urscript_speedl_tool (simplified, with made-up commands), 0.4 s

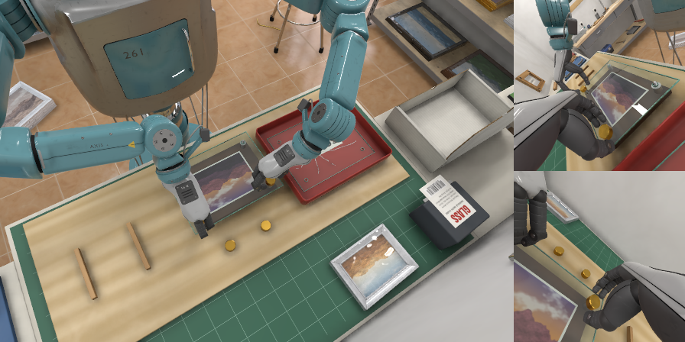R -85 703 232, -1 100 -1, 45 0 -89, 35, tips 15 21 125, 24 71 126, 6 71 125. L 79 703 331, 1 100 1, 88 -1 47, 34, tips 15 -22 124, 24 -70 125, 6 -71 125. Base. Camera 768, 6 89 45, 100 -6 0

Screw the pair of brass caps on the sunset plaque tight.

right: speedl(in_tool([-0.002, 0.001, 0.000, 0.00, 0.00, -1.50]), a=5)
right: rq_move(163)
right: set_thumb([0.001, 0.003, 0.000])
right: set_index([0.000, 0.000, 0.000])
right: set_middle([0.000, -0.004, 0.002])
left: speedl(in_tool([0.001, 0.000, -0.001, -0.01, 0.00, -1.40]), a=5)
left: rq_move(164)
left: set_thumb([0.000, 0.000, 0.000])
left: set_index([0.000, 0.000, 0.000])
left: set_middle([0.000, 0.003, 0.001])
set_base([0.000, 0.000, 0.000])
